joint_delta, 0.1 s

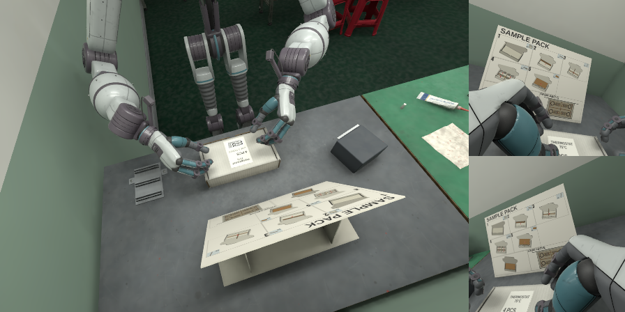R joints -1 36 -6 116 68 -44 29, 533 -176 919, 4 81 -58, 100 -5 1, 29, tips 22 32 153, 30 81 155, 6 81 154. L joints 8 34 -31 125 21 -43 73, 518 10 938, 15 -77 -62, -99 -15 -5, 27, tips 22 -32 153, 30 -81 155, 6 -78 155. Torso joints 566. Base. Camera 888 -137 1489, -50 8 -86, 28 96 -8

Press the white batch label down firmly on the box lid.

R505498483480530502467492t500504500i500495500m500495500 L556480446459557501467491t500495500i500505500m500506500 B500500500
